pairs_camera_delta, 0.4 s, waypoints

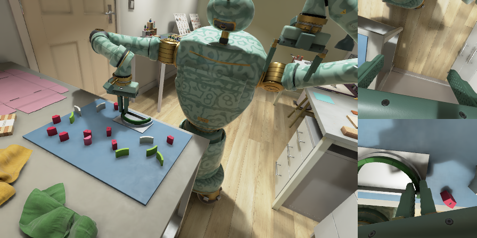R -229 -40 751, -14 82 55, -99 -17 1, 10. L 331 -145 559, -14 82 55, 93 30 -20, 110. Base. Camera 1218, 15 -82 -55

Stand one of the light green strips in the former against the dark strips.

R: position x=+1 y=-25 z=-17 rotation rx=-0.1 ry=-0.6 rz=-0.1 grip=+8 | L: position x=+0 y=+0 z=+0 | base forward=+0 left=+0 turn_left=+0.0
